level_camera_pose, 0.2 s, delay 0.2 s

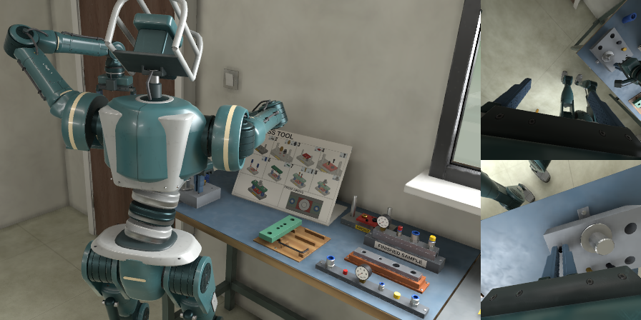R -124 732 1602, 0 100 -1, -72 0 70, 8. L -421 437 1606, 0 100 0, 98 0 -18, 110. Base. Camera 1597, 2 36 93, 100 -5 0
R469683650500600499428500570008 L395609651500600500598500482110 B500500500

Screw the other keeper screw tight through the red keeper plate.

R476675648500600499421500561000
